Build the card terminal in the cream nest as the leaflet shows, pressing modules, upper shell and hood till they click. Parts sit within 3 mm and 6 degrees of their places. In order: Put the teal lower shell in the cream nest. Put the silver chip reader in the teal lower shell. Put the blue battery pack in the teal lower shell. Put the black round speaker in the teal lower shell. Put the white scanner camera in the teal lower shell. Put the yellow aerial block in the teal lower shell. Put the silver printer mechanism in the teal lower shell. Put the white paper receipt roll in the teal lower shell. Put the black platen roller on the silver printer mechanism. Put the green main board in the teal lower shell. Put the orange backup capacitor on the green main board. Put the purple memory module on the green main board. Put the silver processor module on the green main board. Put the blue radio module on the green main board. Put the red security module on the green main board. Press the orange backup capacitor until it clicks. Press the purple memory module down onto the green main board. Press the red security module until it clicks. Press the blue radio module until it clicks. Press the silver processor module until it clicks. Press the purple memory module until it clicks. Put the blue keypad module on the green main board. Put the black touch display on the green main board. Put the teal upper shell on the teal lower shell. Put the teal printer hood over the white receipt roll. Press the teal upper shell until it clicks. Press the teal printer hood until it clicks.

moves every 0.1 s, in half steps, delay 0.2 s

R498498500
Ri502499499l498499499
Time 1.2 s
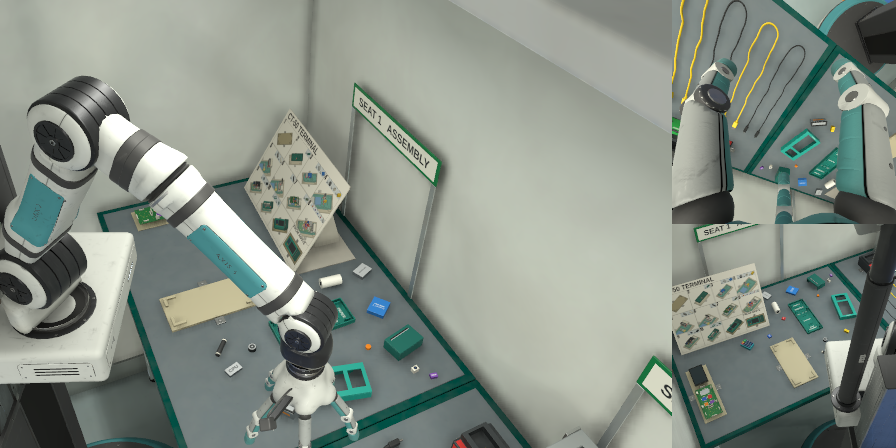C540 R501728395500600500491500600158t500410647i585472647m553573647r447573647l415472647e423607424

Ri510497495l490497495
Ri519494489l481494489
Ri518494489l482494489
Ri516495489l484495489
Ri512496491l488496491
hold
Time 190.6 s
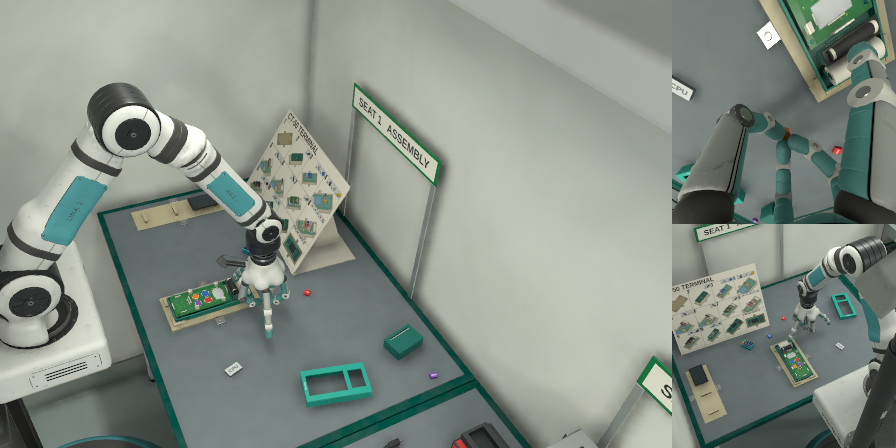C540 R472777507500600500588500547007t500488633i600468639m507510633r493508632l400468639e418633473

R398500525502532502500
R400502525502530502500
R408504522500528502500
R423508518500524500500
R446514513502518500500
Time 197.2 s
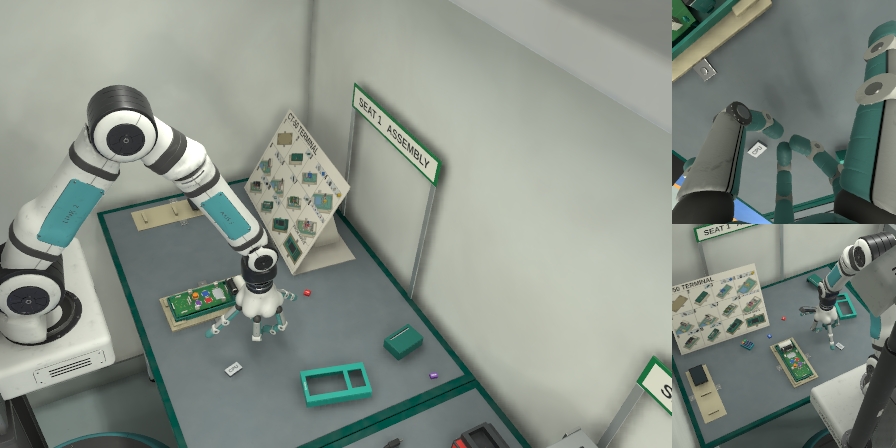C540 R475779488501600501556500417013t500485632i613464629m509511632r492512633l388464630e422632467

B546532500
Rl498499498 B547533499
B545532499
B541530500
B536526500
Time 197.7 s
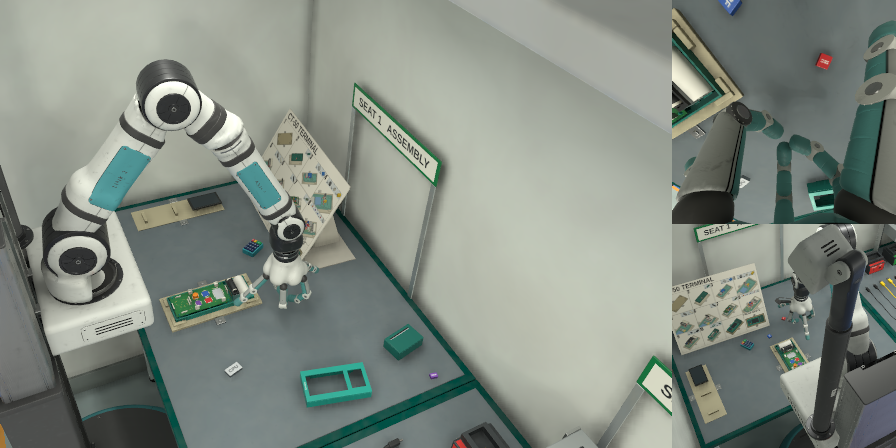C540 R489779515500600500556500417013t500485632i613464629m509511632r492512633l388464630e435632491

B528520500
B518512500
B507505500
hold
hold
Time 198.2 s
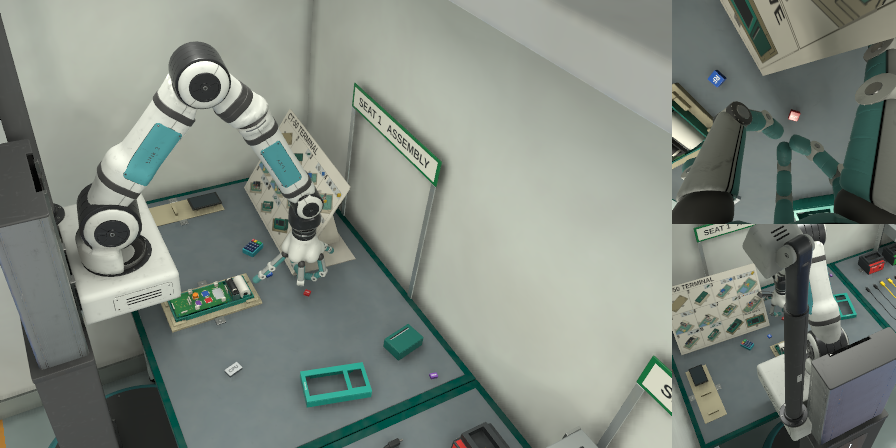C540 R497779532500600500556500417013t500485632i613464629m509511632r492512633l387463629e444631511

hold
hold
hold
hold
hold
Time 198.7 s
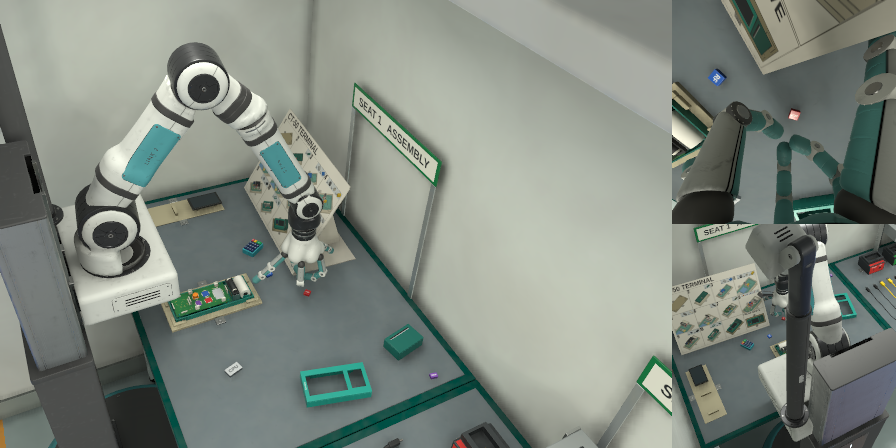C540 R497779532500600500556500417013t500485632i613464629m509511632r492512633l387463629e444632511

R503484496500502500500t500499500m501502500r499501499
R509470491500506500500t500495500m503505500r497504499
R529460476500520500500t500494500m504505500r496505500
R550458458500534500500
R568466444500546500500
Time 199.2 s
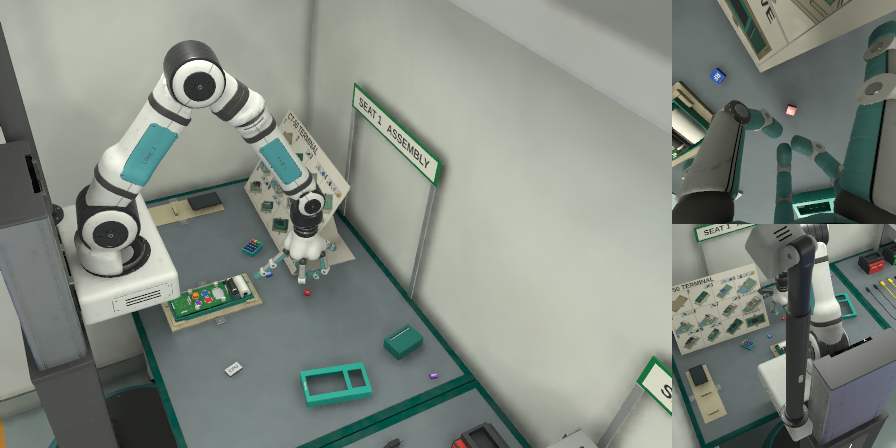C540 R499775531500600500553500415018t500482632i613464629m510514632r490514632l387463629e443630510

R579482436500554500500
R584492432500556500500
R582496432500556500500
R582498432500558500500
R582500432498558500500
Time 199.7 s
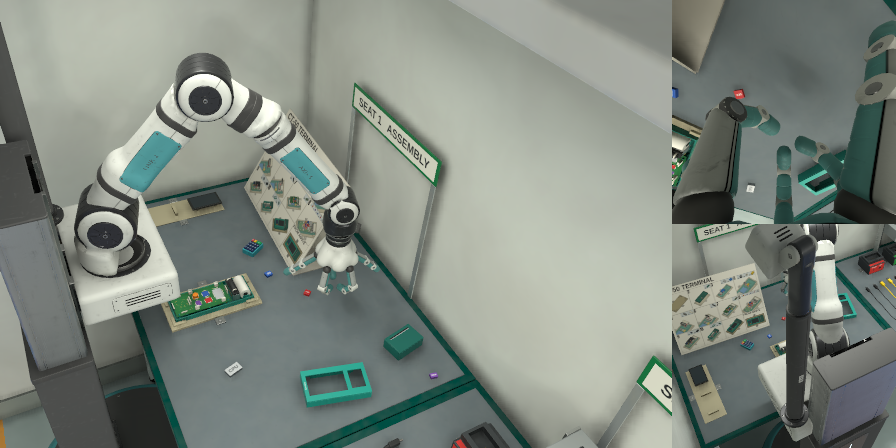C540 R519769515500600500508500400026t500479632i613464629m513517632r488517633l387463629e448633503

R582500432498556498500
R581498434500556498500
R581498434500556500500
R581498434498556500500
R581498434498556498500
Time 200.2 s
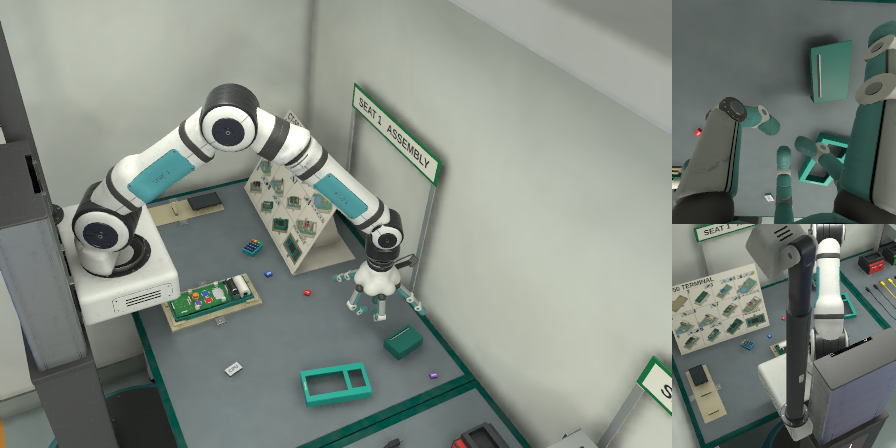C540 R543769497500600501454500411026t500479632i613464629m513517632r488517633l387463629e461643495

R581500434500556498500
R581506434500556498500
R579518436498554498500
R570538445498548500500
R558554455500540498500
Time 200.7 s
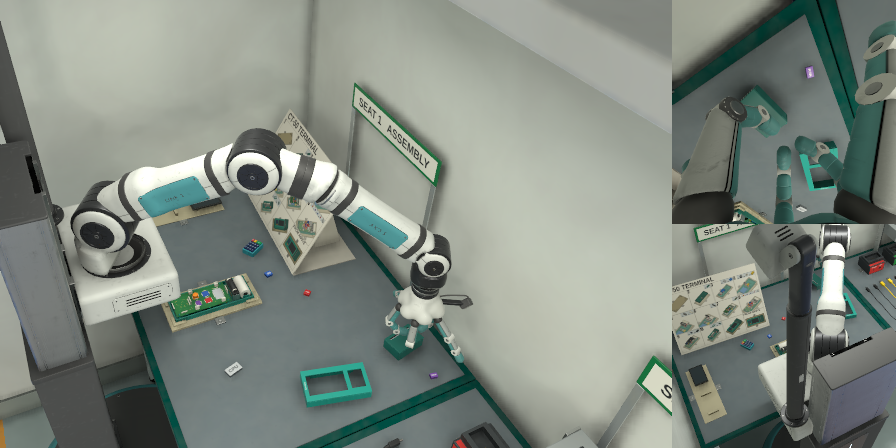C540 R566770479500600501415500448026t500479632i613464629m513517632r488517633l387463629e473660487

R538562471500528498500
R520558484498514498500
R507544495498504498500
R502526498
R500510500500500498500
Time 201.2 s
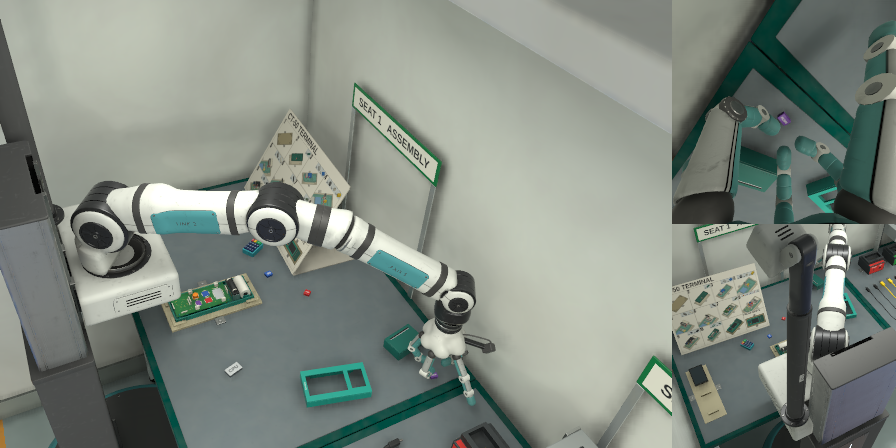C540 R578786470499600500404499473026t500479632i613464629m513517632r488517633l387463629e483686482

R498502502
hold
hold
hold
hold
R496496501
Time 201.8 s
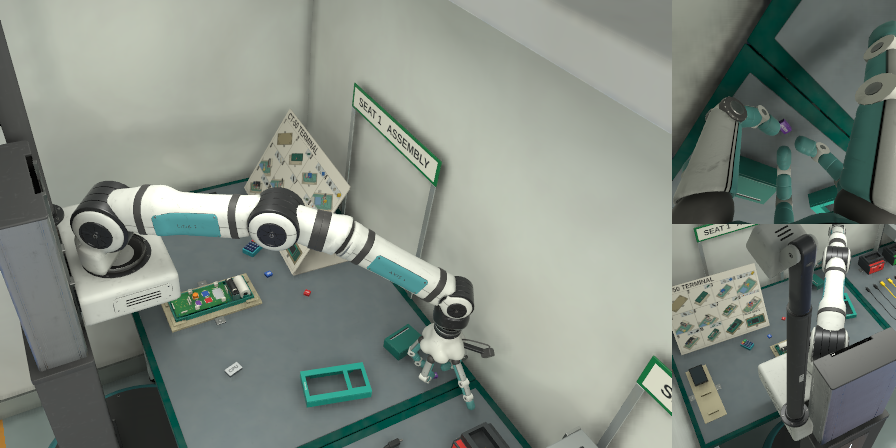C540 R578788470500600500404500473026t500479632i613464629m513517632r488517633l387463629e483690482

hold
hold
hold
R496508499
R496520499
R496522499
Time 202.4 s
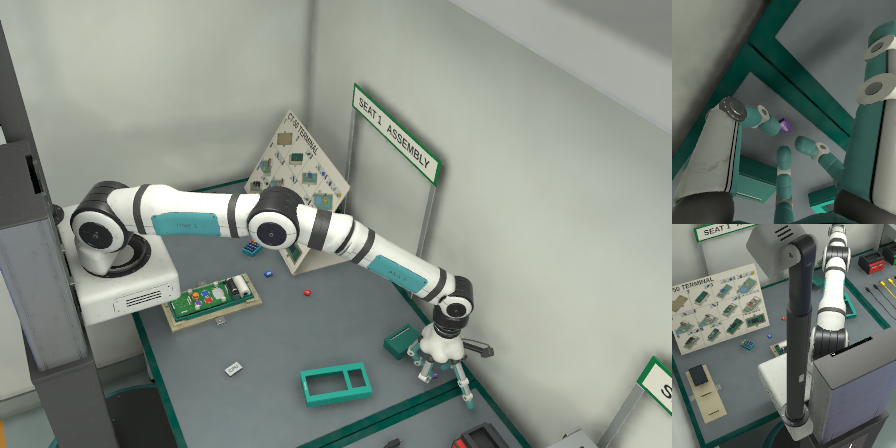C540 R578788470500600500404500473026t500479632i613464629m513517632r488517633l387463629e483689482

R496514501
R498504502
R498498502498498500500
hold
R498498500500500500500
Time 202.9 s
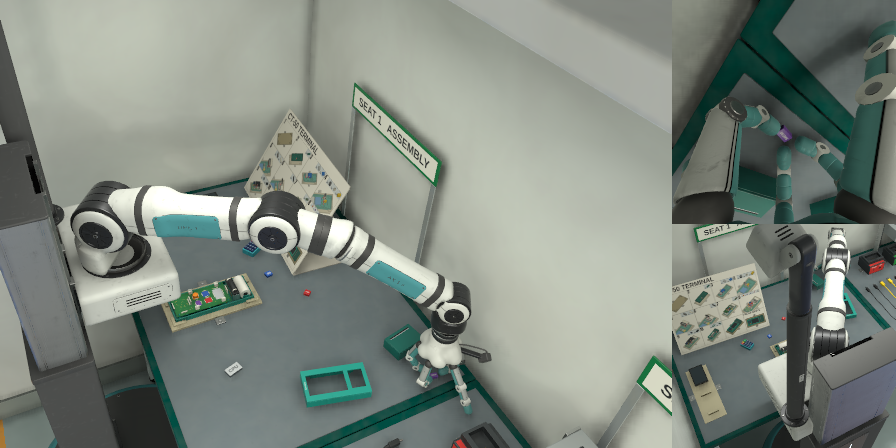C540 R578793470500600500404500473026t500479632i613464629m513517632r488517633l387463629e483692482

hold
R496498499
hold
hold
Rt500502500m499499500r501499500
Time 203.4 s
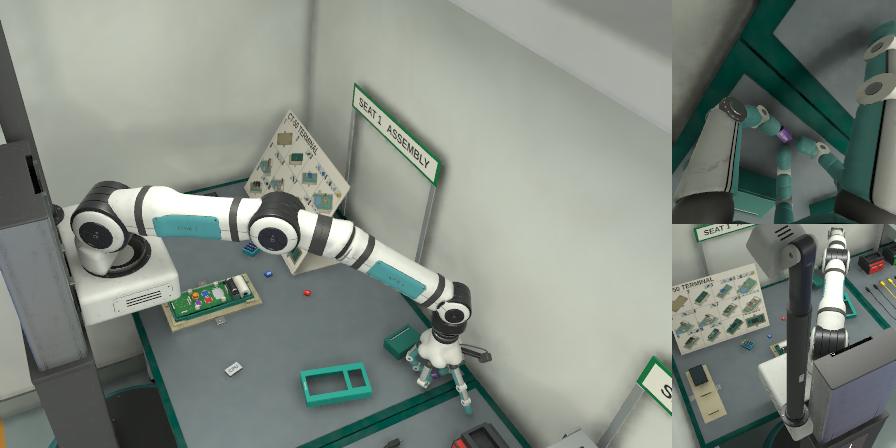C540 R578793470500600500404500472026t500479632i613464629m513517632r488517633l387463629e484692482

Rt500505500m497497500r503496500
hold
Rt500505500m497496500r503496500
Rt500504500m497496500r503496500
Rt500504500m497496500r503496500
Rt500501499m499499499r501499499
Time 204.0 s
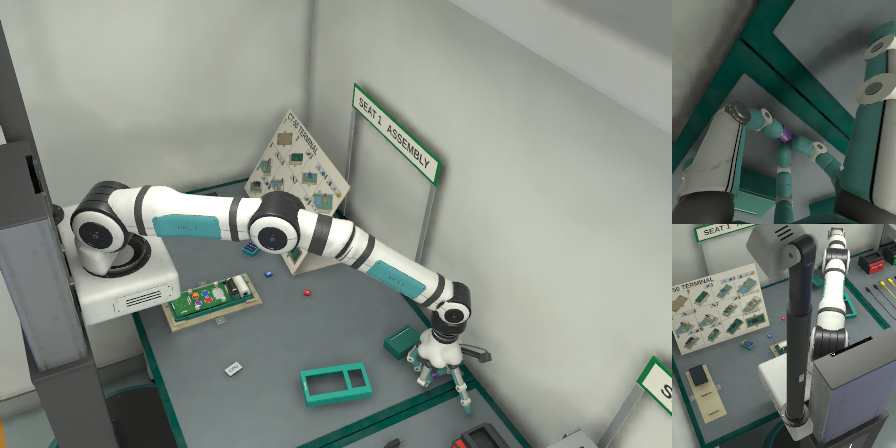C540 R578793470500600500404500472017t500484632i613464629m510514632r490513633l387463629e483692482

Rt500502497i497501503m498498497r501498497l502501502
Ri494502505m499498497l505502504
Rt500502498m499498498l506502505
Ri494502505r501499499l505502505
Ri494502504l506502505
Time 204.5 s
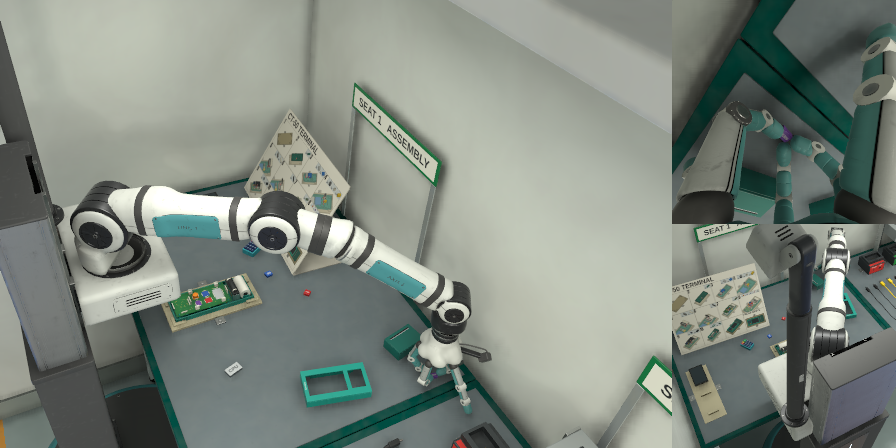C540 R578793470500600500404500472014t500485632i610464631m509513632r491512632l389464631e483692482

hold
Ri495501504
hold
hold
hold
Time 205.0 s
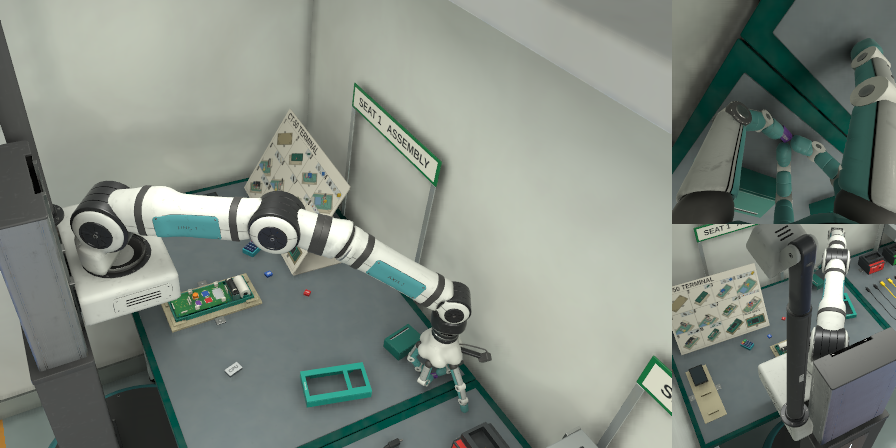C540 R578793470500600500404500472015t500485632i602467638m509513632r491512632l397467637e483692482

R498496502i500500499l501500501
R498494502
R498490500i499500500
R498480500l498499498
R496464501500498500500
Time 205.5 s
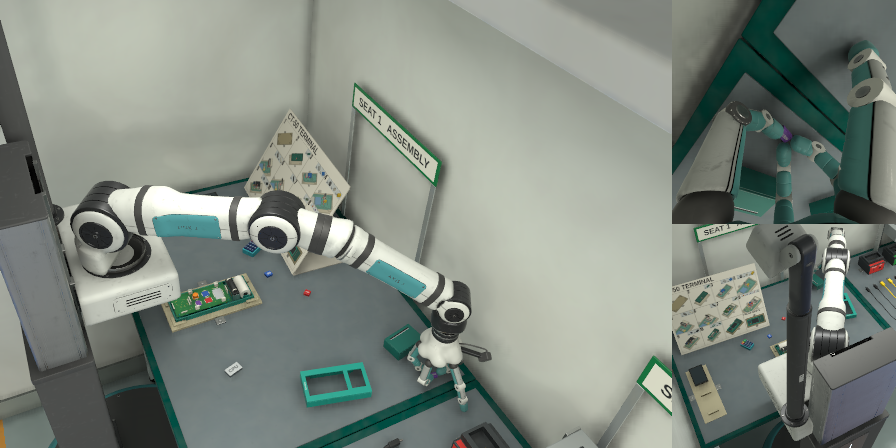C540 R578793470500600500404500472015t500485632i600467639m509513632r491512632l397467638e483691482

R492446503500494500500
R481430508500478500500m499498499l501501501
R468422512500458500500
R455438516500444500500
R449464520500436500500
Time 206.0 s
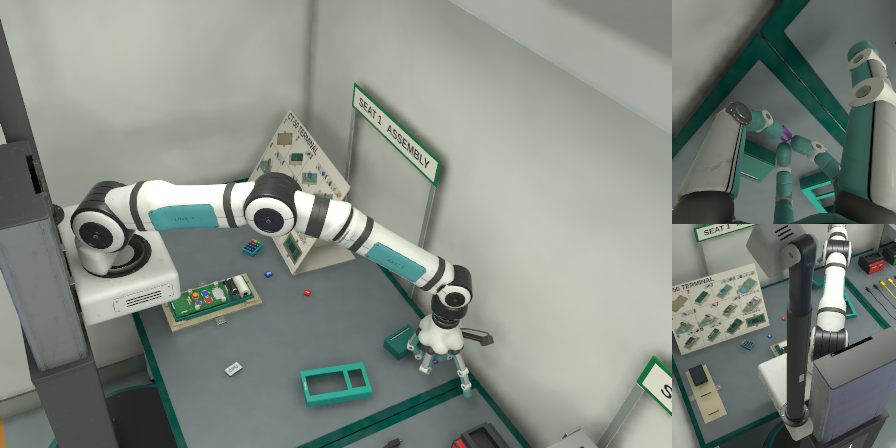C540 R575779471500600500408500461015t500485632i600467639m509513632r491512632l396466637e481681482

R447486521500432500500l500500499
R447494521500432500500
R447498519500432502500l500499500
R447498519500432502500r501499500l502500502
R447498519502432500500
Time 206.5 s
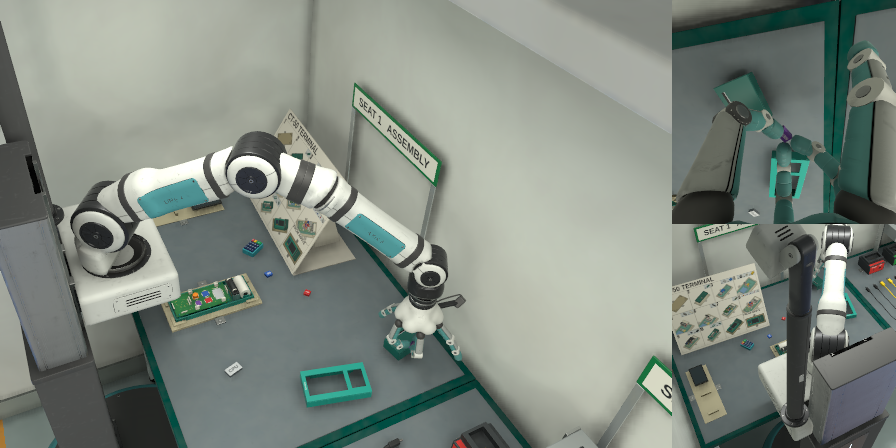C540 R563773476501600500443500418015t500485632i600467639m509513632r491512632l398467638e473661485

R447496519502432500500l500501500
R447498519500432500500r501499499l497499498
R449498520500432500500
R449498520500432502500l499499499
R447498519500430502500l499500499
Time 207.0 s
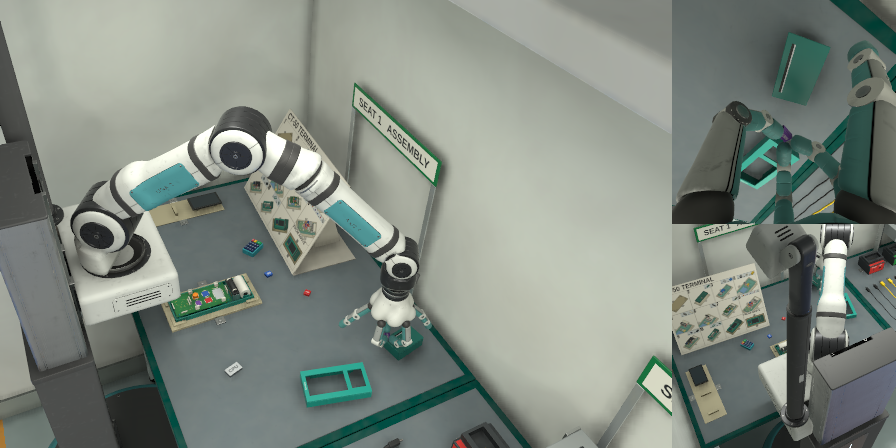C540 R547773481501600500511500401014t500485632i600467639m509513633r491512633l397467638e466649487

R447498519500430500500
R447498519500432500500t500502499l500501500
R447498519500432500500l502501501
R449498520500432500500
R449498520500432502500m499497498l503500502
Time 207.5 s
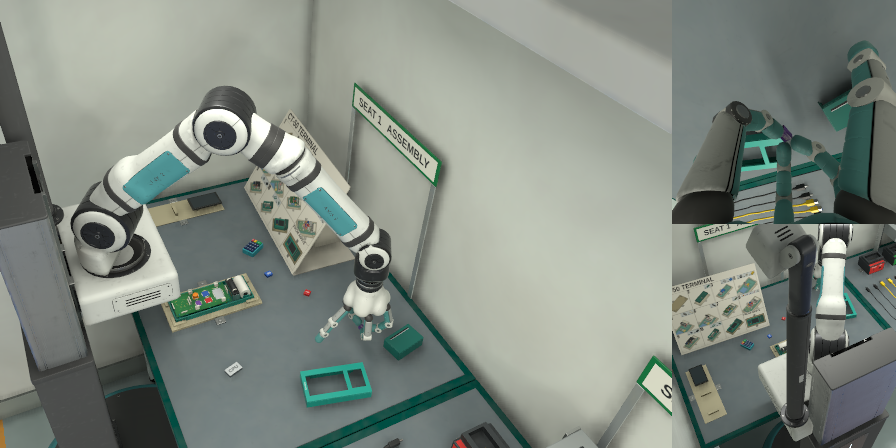C540 R533773487501600500570500428014t500485632i600467639m509513633r491512633l396467637e459641490

R447498519500432502500
R447498519500432500500
R447498519500432500500
R447498519500432502500
R449498520502432502500
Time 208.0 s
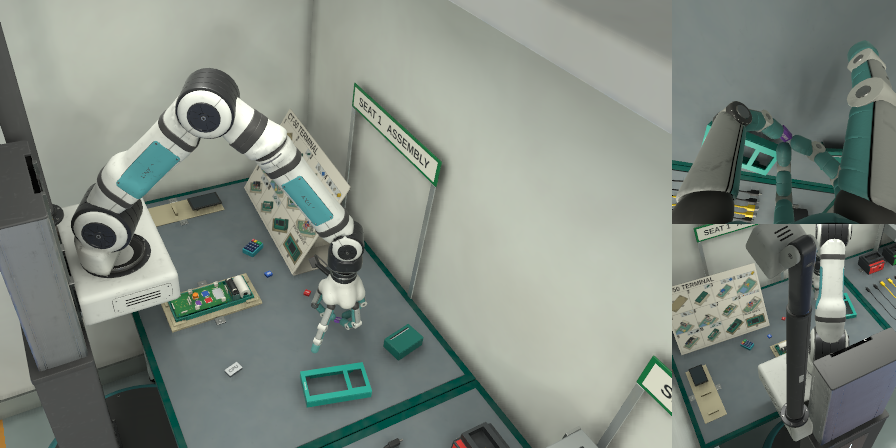C540 R519773492501600500599499486014t500485632i600467639m510513632r491512633l400467639e452634492

R449498520502432500500
R447498517500432500500
R447498517500432500500
R449500520500432500500
R449506520500432500500
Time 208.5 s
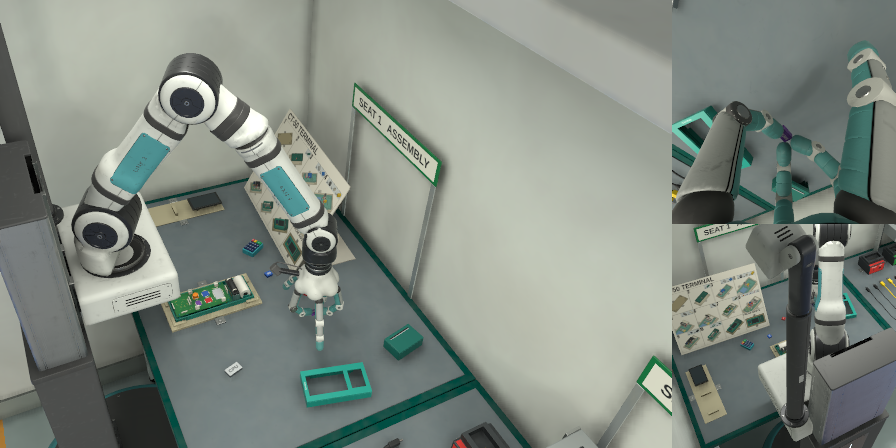C540 R505773497500600500587500549014t500485632i600467639m510513632r491512633l400467639e444629494

R447514517500434502500
R452538516502438500500
R458560515502444500500
R472568510500462500500
R485564504500482500500
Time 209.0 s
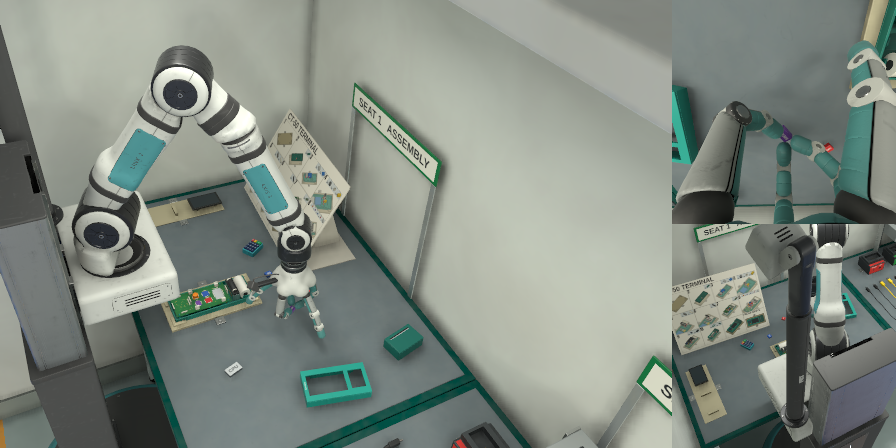C540 R491779502500600500542500591014t500485632i600467639m510513632r491512633l400467639e441627497

R494546501500494500500
R498528500
R498512498
hold
hold
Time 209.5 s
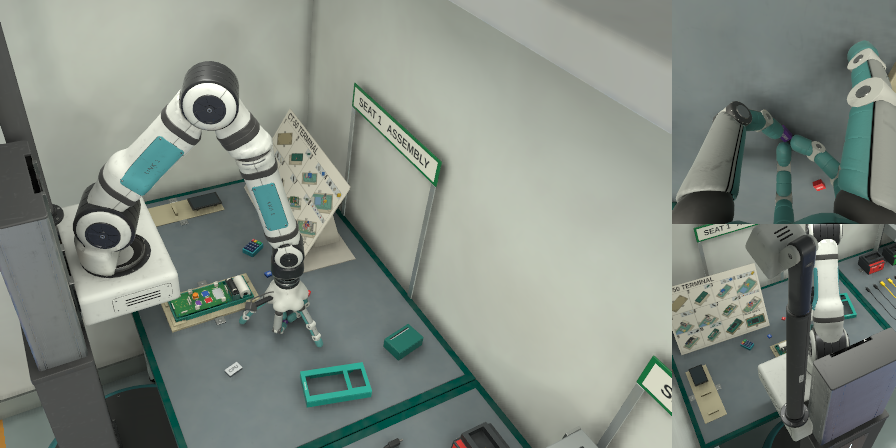C540 R488792504500600500529500596014t500485632i600467639m510513632r491512633l400467639e451635499

R498500500
Rm499498499
Rt500501500m500499500
Rt500499500m500501500r500501500
Rm501501500r499501500
Rt500498500
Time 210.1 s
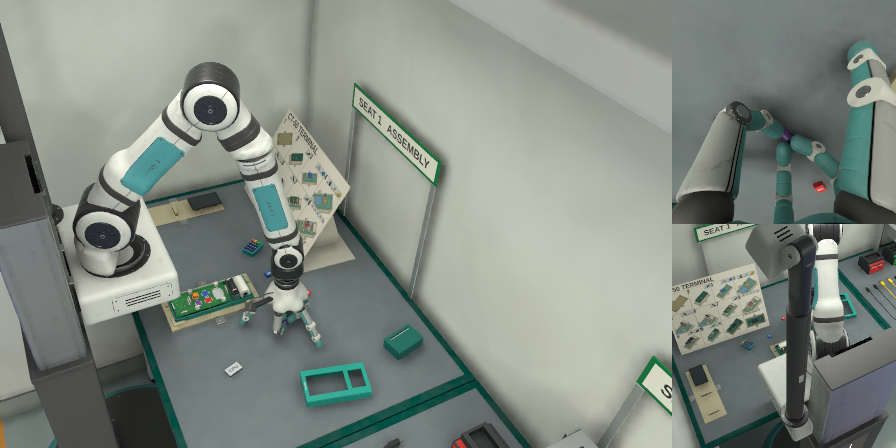C540 R488793504500600500530500596014t500485633i600467639m510513633r491512633l400467639e452635499

Rt500498500m501502500r499502500
Rt500498500m501502500r498502500
Rm501501500r499502500
Rt500499500
hold
R500494498
R500484498
R504472501500504500500i503499498r499500500l497499498
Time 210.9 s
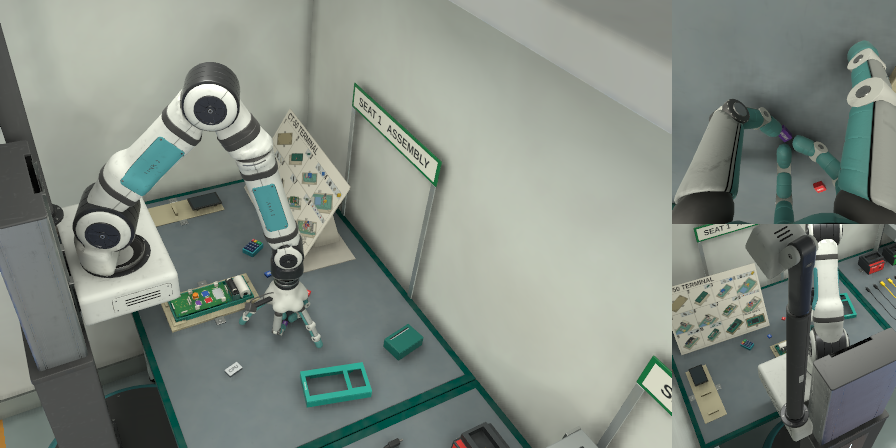C540 R488793504500600500530500595020t500482633i600467639m511515633r490515633l400467639e452635499

R514460502500512500500i508498495l493498494
R526452503500522500500i509497493l491497493
R530456502500526500500i508498494l491498493
R528466502500522500500i504499496m500501500
R518478500500516500500l497499497
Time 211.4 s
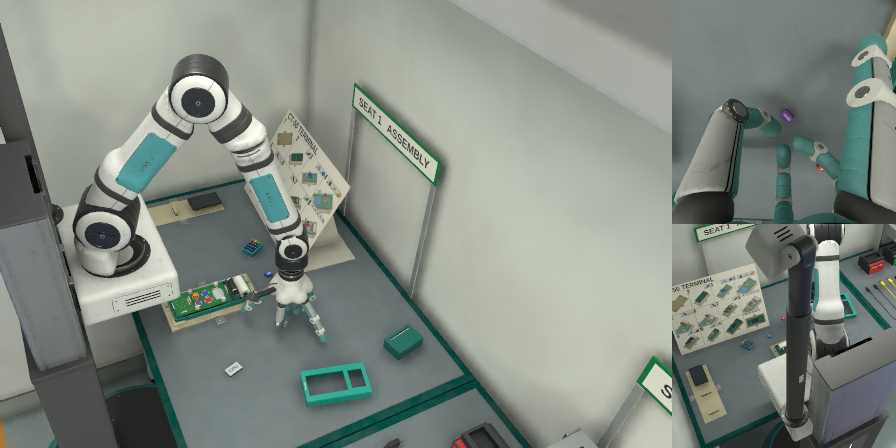C540 R491784504500600500538500592021t500482633i608465634m511515633r489515633l394465635e446631499

R512486502500510498500i504499496
Ri502499498
R500498498500502500500l497499497
hold
Ri504499496
